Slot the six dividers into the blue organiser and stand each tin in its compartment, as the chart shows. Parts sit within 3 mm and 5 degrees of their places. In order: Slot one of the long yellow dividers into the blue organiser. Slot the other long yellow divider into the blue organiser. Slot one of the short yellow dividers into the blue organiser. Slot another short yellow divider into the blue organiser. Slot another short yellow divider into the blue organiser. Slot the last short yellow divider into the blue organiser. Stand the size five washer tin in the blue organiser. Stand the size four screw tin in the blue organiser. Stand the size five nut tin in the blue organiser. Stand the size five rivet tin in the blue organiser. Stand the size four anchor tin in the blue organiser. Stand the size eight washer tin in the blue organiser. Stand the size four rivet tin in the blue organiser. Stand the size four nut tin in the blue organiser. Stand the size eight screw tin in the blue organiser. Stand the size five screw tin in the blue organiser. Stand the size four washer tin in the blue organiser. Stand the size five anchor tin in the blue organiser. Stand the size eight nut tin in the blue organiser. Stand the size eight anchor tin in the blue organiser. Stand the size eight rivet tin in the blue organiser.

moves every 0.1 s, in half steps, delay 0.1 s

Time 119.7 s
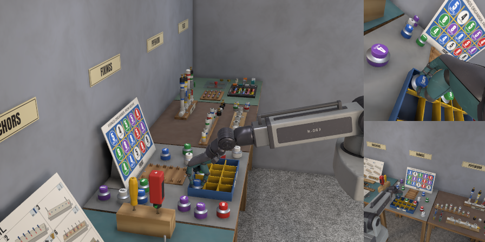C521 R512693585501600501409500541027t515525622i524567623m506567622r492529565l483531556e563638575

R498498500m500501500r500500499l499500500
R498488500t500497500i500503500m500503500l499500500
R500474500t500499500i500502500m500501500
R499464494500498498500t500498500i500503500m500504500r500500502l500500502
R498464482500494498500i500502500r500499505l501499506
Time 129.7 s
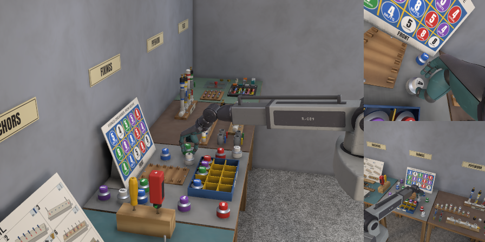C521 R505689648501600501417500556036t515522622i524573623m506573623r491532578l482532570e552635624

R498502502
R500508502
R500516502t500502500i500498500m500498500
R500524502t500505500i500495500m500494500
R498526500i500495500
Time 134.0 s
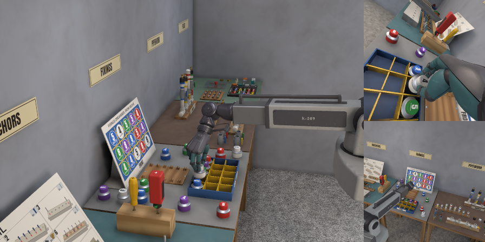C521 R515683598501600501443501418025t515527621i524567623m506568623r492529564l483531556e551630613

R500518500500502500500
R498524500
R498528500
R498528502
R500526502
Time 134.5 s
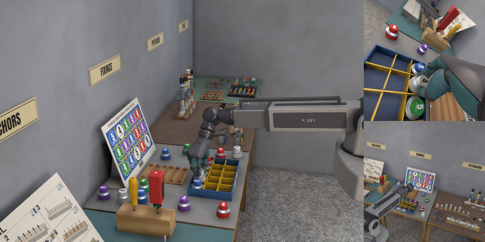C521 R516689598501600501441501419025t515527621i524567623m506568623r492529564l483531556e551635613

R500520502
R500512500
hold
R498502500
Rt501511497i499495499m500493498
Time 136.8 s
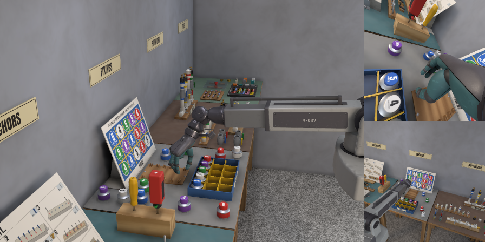C521 R494684595502600501414502449036t515522622i524573623m506573623r492531577l482532569e541630606

R401500489500570502500
R401500487501570504500
R407502487501564504500
R414504488500556502500
R424510490500542502500
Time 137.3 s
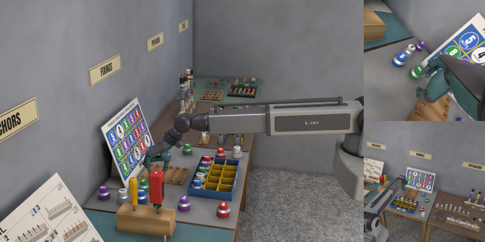C521 R469684591501600500400501508036t515522622i524573623m506573623r492531578l482532570e523631590

R437516493502526502500
R463520498502512502500
R484520499
R496512501
hold
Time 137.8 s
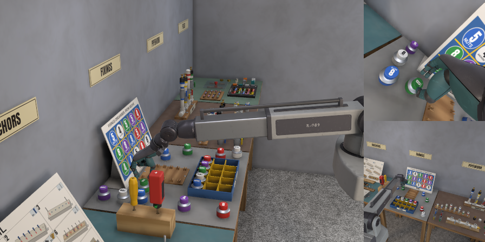C521 R458689589501600501403500524036t515522622i524573623m506573623r492531578l482532570e510635583

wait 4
R501500504
hold
R500500502
hold
hold
R500508500
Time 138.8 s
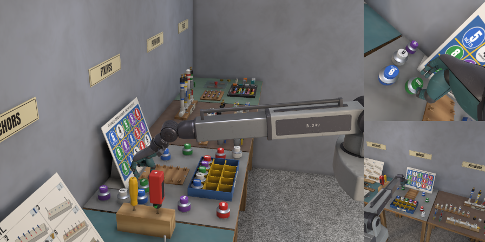C521 R458689590500600501403500524036t515522622i524573623m506573623r492531578l482532570e510635583

R500518500t500501500m500498500
R498524502t500504500i500497500m500495500
R498524502m500495500
R500518502t500504500i500497500m500495500
R500510502t500503500i500497500m500496500
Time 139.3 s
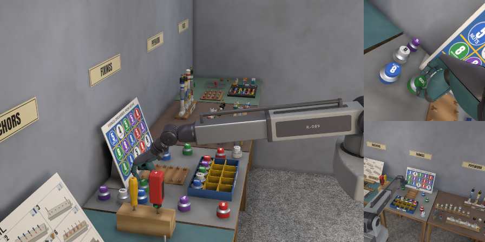C521 R458694589500600501403500524030t515525622i524571623m506569623r492532578l482532570e510639583

Rt500499500m500499500
Ri500497500m500501499
Ri500497500
Rt500502500i500501500m500498500
Rt501508498i499499499m500495499r500499498l501500499
Rt501509498i499498499m500495499r500499496l502499496
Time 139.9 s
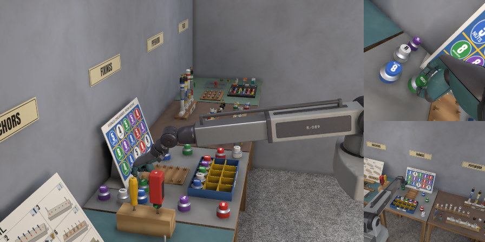C521 R458695589500600501403500524029t515524622i524568623m506568622r492531578l482532570e510640583

R500498500r500499496
R500494500t501509498i500496500m500495498r500499496l502499496
R500482502m500494498r500499496l501499496
R498468502t500509498r500499496l501499496
R498446502t500510497i499495499m499493498r500499496l501500496
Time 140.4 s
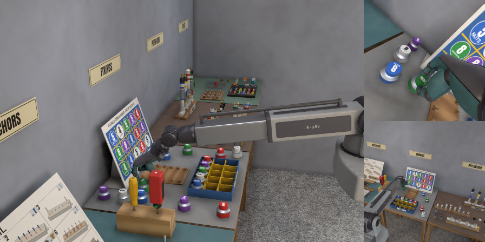C521 R458693589500600501403500524026t515526621i524568623m507566622r492530573l483531564e510639583

R502430502t500511497r500499496l501500497
R512436499500502500500t501513497i499494499m499492498r500499496l501500497
R524450499500508500500t501514496m500492497r500499496l500500498
R550466495498520500500r500500496l500500498
R578480491498536498500t501514496i499493499r500500496l500501499
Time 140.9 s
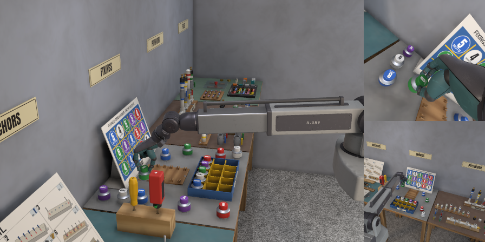C521 R460678589500600501404500527025t515527622i524568623m506566623r492528568l484530559e513626582

R594490488500552498500
R599496487502564500500
R602498488502568500500
R600498489500570498500
R600500489500570498500
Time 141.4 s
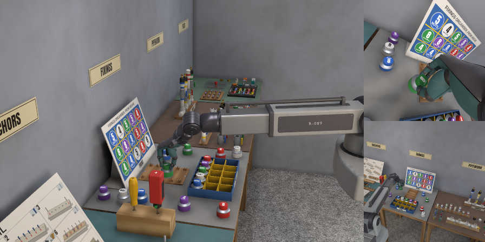C521 R485675587500600501427499569025t515526622i523567623m506566623r492528565l483531557e533623569

R600500489500568498500
R599502487500568498500
R596502487502566498500
R588506489501554496500
R578512491499538496500
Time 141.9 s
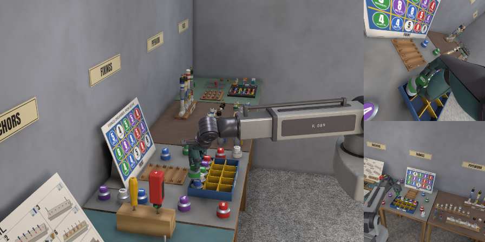C521 R512675584499600501482499598025t515526622i523567623m506566623r492528565l483531557e546623558

R558522494500522498500
R536530496500510498500
R516530499
R504526501
R498516502
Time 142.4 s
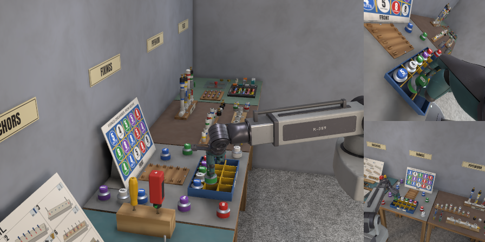C521 R525681582500600501501499600025t515526622i523567623m506566623r492528565l483531557e553628556

hold
hold
hold
R502504502500500502500
R504510499503498505500t500514496r500501498
R502516500
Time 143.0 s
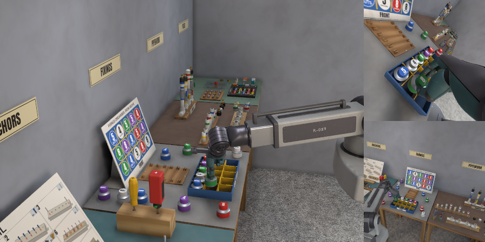C521 R525683582500600501501499600025t515526622i523567623m506566623r492528565l483531557e554630556

R500520500
R498524502
R498526502
R500528502
R500526502
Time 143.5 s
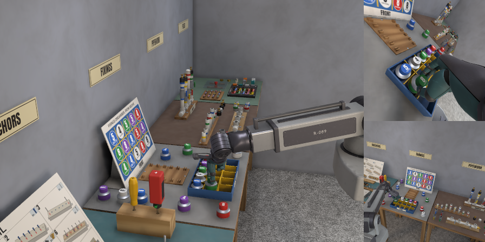C521 R526689582498600502500498600025t514527622i523567623m506566623r493529564l483531557e555635555

R498518502
R498512502
hold
R500502500
hold
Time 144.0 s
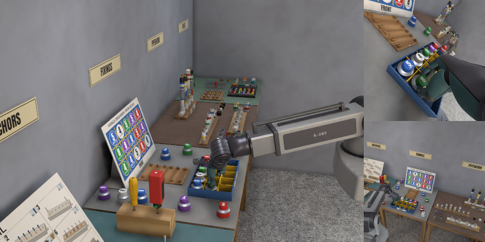C521 R526693582498600502500498600025t514527622i523567623m506566623r493529564l483531557e555639556

R498500502
Rt500510497i500495499m500494498
Rt500504499i500499499m500498499r500500499l501500500
Rt500499500i500501500m500501500r500500499l499500500
Rr499500500l499500500
Rt500499500i500501500m500501500r499500500l500500501
Rt500499500r500500501l501500500
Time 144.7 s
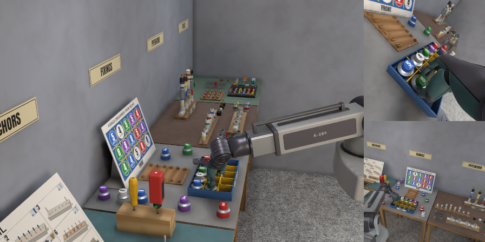C521 R526693582498600502500498600028t514525622i524569623m506568623r492529564l482531556e555639556

R500496502t500497500i500503500m500503500r501500500l501500500
R500486502
R498474500t500499500m500503500r500500503l500500502
R493466497500498500500t501499500i500502500m500503500r499501506l500500508
R486464491500492500500l500500506
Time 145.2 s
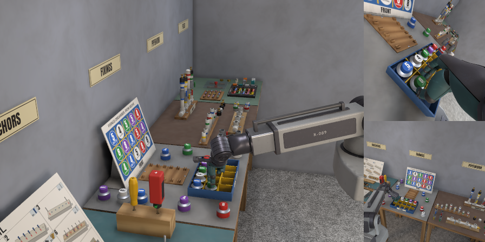C521 R526690582498600502500498600034t514522622i524572623m506571623r493529565l483531557e555636555

R473472479500474498500l500500505
R463484471500454498500r499501503
R458492466500440500500r499501503l500500502
R458496466498434500500r500501503l500501502
R458498466498430498500r500501503l500501502
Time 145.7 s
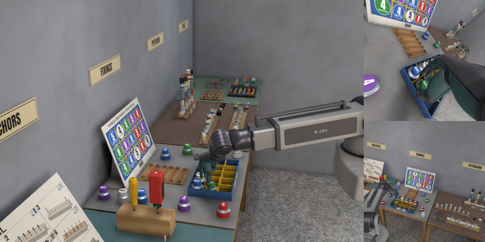C521 R518684575499600502470498595036t515522622i524573623m506573623r491531573l482531564e556631552

R458500466500428500500r500501503l500501502
R458502466500430500500r500500503l500501505
R460502466498430500500
R458502466498430500500
R458504468498434500500
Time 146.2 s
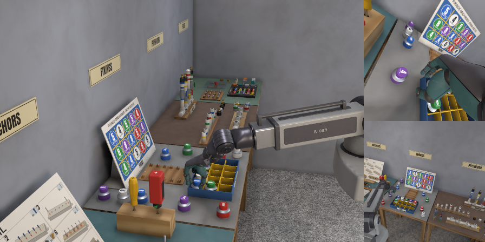C521 R508684565500600501418500557036t515522622i524573623m506573623r492531578l482532569e557630554

R461510470500446500500
R465516473500460500500
R475520481498476500500
R488520492498490500500
R496512501
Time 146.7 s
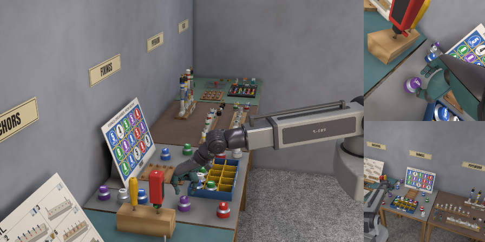C521 R499686557501600502402501518036t515522622i524573623m506573623r492531578l482532570e551633557

hold
hold
hold
R500510500
R500518500t500501500i500498500m500498500
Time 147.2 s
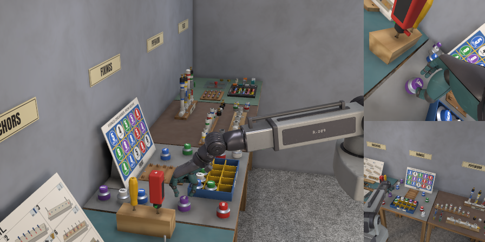C521 R498689556501600501401500516036t515522622i524573623m506573623r492531578l482532570e550634557

R498524502t500504500i500495500m500495500
R498524502m500495500
R498518502t500504500i500495500m500495500
R498510502t500504500i500496500m500496500
R500506502t500502500i500499500m500499500
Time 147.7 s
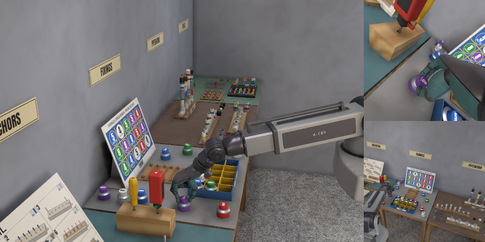C521 R498694556501600501401500516027t515525622i524568623m506568623r492531578l482532570e550638557

Rt501508498i499497499m500497498r500499497l501500499
Rt501514496i499494498m500494497r500499496l501499496
R498500502i499493498m500493497r500499496l502499496
R498498502t501514496i499492499m499492498r500499496l502499496
R498492502r500499496l501499496
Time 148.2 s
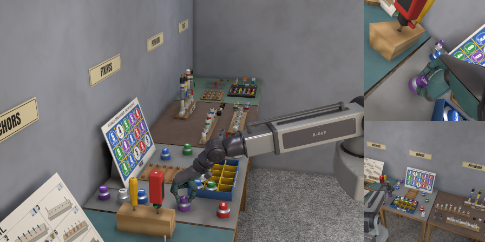C521 R498695556501600501401501516025t515527622i524567622m507567622r492530575l483531566e550639557

R498480502r500499496l501499496
R500464502r500499496l501499496
R500444502r500499496
R501428504r500499496l500500498
R508436517500498500500r500499496
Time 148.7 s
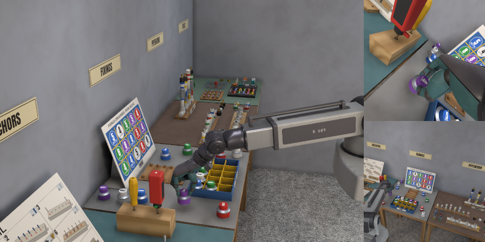C521 R498685556501600501401500516025t515527622i524566623m506567623r492529569l484530560e550633557

R515452533500492500500
R530470561500478500500r500500496l500501499
R543484583500462500500
R551494595500448498500
R552498597500436498500
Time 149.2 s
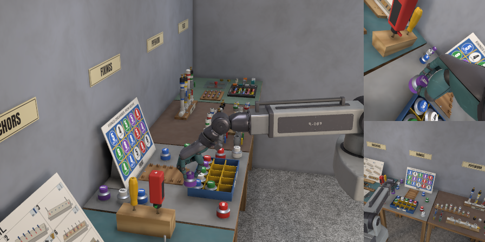C521 R506675571501600501400501495025t515527622i524566623m506567623r492528565l483531557e557623571

R550500598500430500500
R550500598500430500500
R550500598500430500500
R550502598500430498500r500501498l501500500
R550502598500430498500
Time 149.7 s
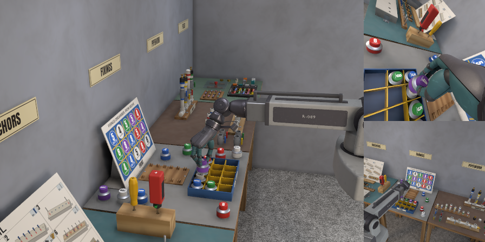C521 R519675597499600501423500436025t515527622i524566623m506567623r492528565l483531557e562623604

R550502598500430498500
R552502597501430496500
R549502596501432496500
R546506590501446496500
R543510583501460496500
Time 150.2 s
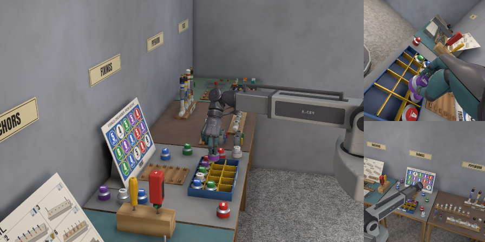C521 R533675622499600500475500403025t515527622i524566623m506567623r492529564l483531557e557623634

R534520562501476496500
R521530542502488498500
R509534521
R501528506
R498516500
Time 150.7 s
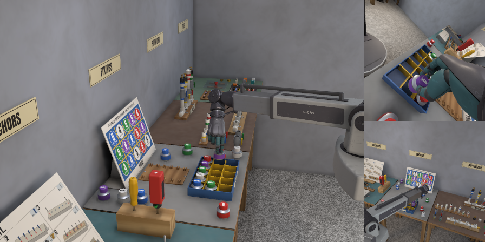C521 R539682635500600500490500400025t515527622i524566623m506567623r492529564l483531557e558628648

hold
hold
R500500500
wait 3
R498500498
hold
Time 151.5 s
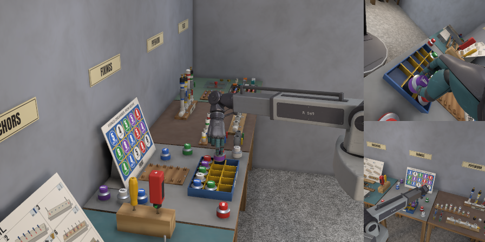C521 R539683635500600500490500400025t515527622i524566623m506567623r492529564l483531557e557630647

R498500500
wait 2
R500506502500498498500
R500512502
R500516502500498498500
R498518500
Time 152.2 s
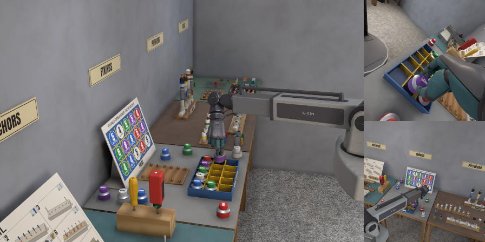C521 R539684635501600500491500400025t515527622i524566623m506567623r492529564l483531557e557631648

R498522500
R500528500
R500528500
R498526500t500514496m501493498r499500498
R498520500
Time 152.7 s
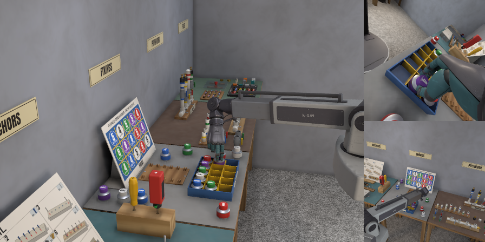C521 R539691635502600500492500400025t515527622i524566623m506567623r492529564l483531557e556637648

R500514500
hold
hold
hold
R498500500500506500500t501507498i499497499m500496499r500500499
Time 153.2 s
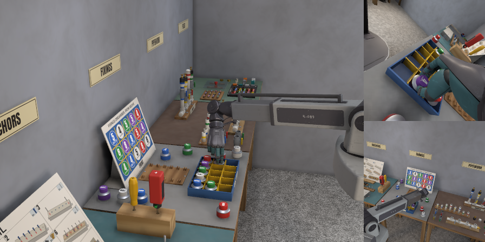C521 R539694635502600500492500400025t514526622i524566623m507567623r492529564l483531556e556639648

R498500500500510500500t501500500i500501500m499500500r501500500l501500500
Rt500499500m500501500r499500500l500500499
Rr499500500l499500500
Rt500499500i500501500m500501500l500500501
R500498502i500501500m500501500l501500501
R500486500t500496500i500504500m500504500l501500500
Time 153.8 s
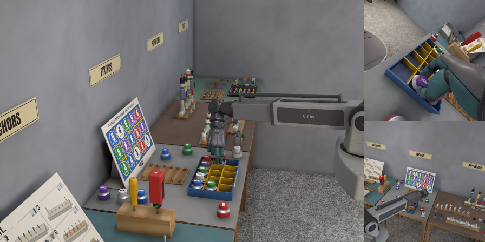C521 R539694635502600500487500401029t514525622i524568623m507569623r492529565l482531556e558639648

R498474500t500499500i500501500m500501500r500500499
R491464504500502500500t500497500i500504500m500504500r500500503l500500504
R481462508500506500500t501499500r500501506l500500508
R459472519500520500500l500500506
R437484528500536500500t501500500m500500499l500501508
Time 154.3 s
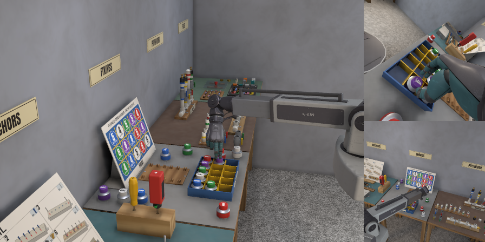C521 R537686635502600500485500401036t514522622i524572623m507573623r492529568l483530560e557633648

R427492532500554500500r500501503
R429496532500566502500r500501503l500501505
R431498531500572502500r500501503l500502505
R431500529500574502500r499501503l500501502
R433502529502572502500r499501503l500501502
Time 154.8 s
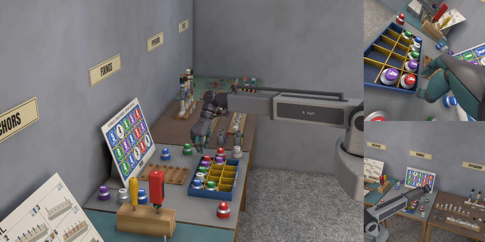C521 R519684643502600499439501420037t515521622i524573623m507573622r492531575l482531568e552631652

R433502531502572502500l500501502
R433500531502572502500
R433500531502572502500
R431500529502574502500
R431502529502574502500
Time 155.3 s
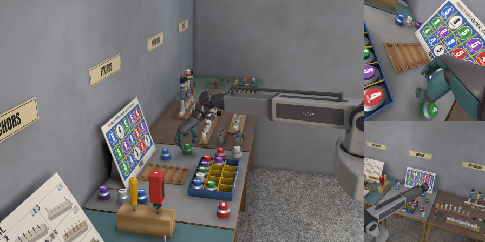C521 R501684651502600499403502475037t515521622i524573623m507573622r491532578l481533570e546631647

R431502529503570503500l501500500
R433504531503564503500
R435510529502550502500
R442516525502532500500
R463520516502516500500
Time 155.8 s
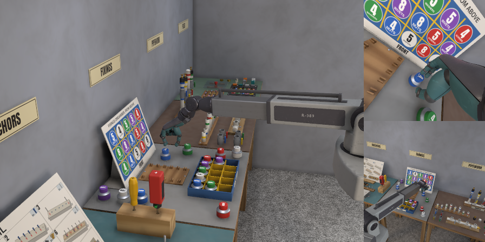C521 R483685658501600500406501534037t515521622i524573623m507573622r491532578l482532570e531632641

R483522508502506502500
R495514503
R498504500
hold
hold
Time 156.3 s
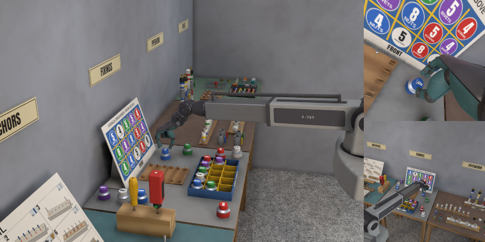C521 R477689660500600501409500541037t515522622i524573623m507573622r491532578l482532570e526635641

R500510500
R498518500t500502500i500497500m500499500
R498524500t500505500i500493500m500496500
R500526500i500493500
R500518500t500504500m500496500
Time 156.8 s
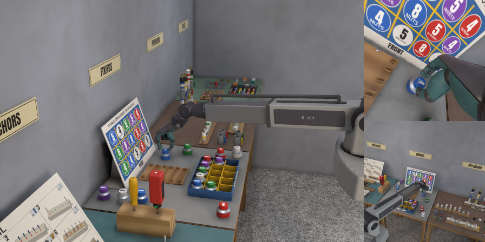C521 R477692660501600501409500541032t515524622i524570623m507572622r491532578l482532570e526638641

R498510502t500499500m500496500
Rt500499500i500497500m500498501
R500502500t501506498i499495499m500499499r500499498l501500500
Rt501514497i499493499m500497499r500499496l501499496
Rt502517495i499492498m499495497l502499496
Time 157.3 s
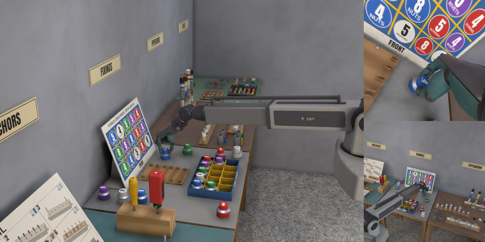C521 R477695660500600501409500541027t515524622i524565623m507568623r491532578l482532570e526640641

R500498500r500499496l502499496
R500494500i499490498m500493498r500499496l502500496
R498482502i498490498r500499496l501499496
R498466502r500499496l501499496
R500444500r500499496l501499496
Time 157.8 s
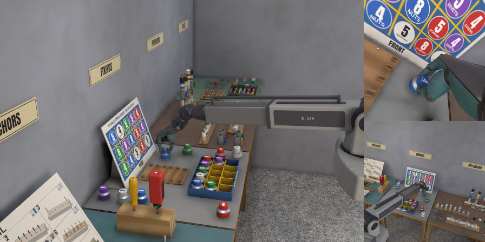C521 R477693660500600501409500541024t515527621i524565623m507568622r491530573l483531563e526639641

R502430498r500499496
R508436490r500499496l500500498
R518450480500496498500r500500496
R538466457500484500500r500500496l500501499
R556482437500472500500
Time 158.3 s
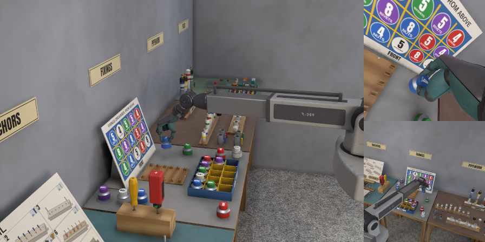C521 R479678658501600501408500540024t515527621i524565623m507568623r491529568l483530558e528626639

R566490428500458500500r500500496l500501499
R570496426498444498500
R569500424498438498500
R569500422498436500500
R569500424498436500500
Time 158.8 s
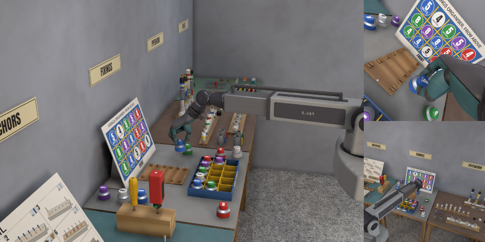C521 R497675639501600501400501499024t515527621i524565623m507568623r492529564l483531556e546623631

R569500424498436498500
R569500424498436498500
R569500424498436498500
R567502424500436498500
R567502424500436498500
